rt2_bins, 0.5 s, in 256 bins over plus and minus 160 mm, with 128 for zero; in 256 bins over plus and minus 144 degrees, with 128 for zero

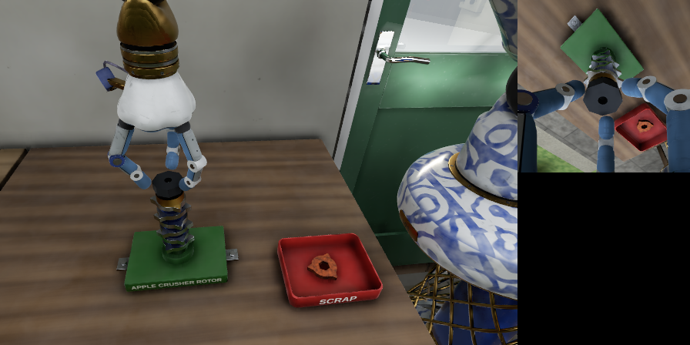R 621 12 189, 0 0 -100, -94 -33 0, 45, tips 0 -31 146, 28 13 146, -24 18 146. Base. Camera 562 390 478, -15 -78 -61, -99 14 6

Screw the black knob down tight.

0 122 111 175 128 128 128 121 128 120 128 134 132 128 121 131 128 128 128 128
